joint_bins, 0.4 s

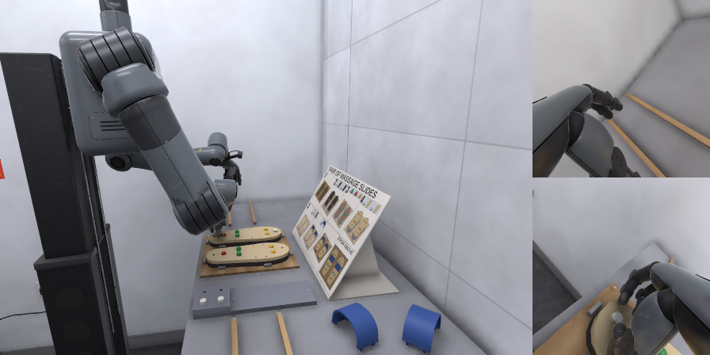R joints 23 12 -82 95 33 -46 -14, 256 196 40, 0 4 -100, -12 99 4, 11, tips 17 27 107, 26 66 109, 6 44 74, -13 41 66. L joints -28 30 -10 128 -13 -86 79, 359 401 159, -1 0 -100, -47 -88 0, 96, tips 16 13 122, 29 -106 123, 6 -107 125, -13 -40 67. Torso joints 817. Base. Camera 174 -812 479, 26 94 -23, 96 -27 -3

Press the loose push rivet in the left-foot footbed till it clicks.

129 130 129 133 128 124 130 30 128 128 128 128 128 128 128 128 128 128 128 128 128 128 128 128 128 128 128 255 128 128 128 128 128 128 128 128 128 128 128 128 128 128 128 128
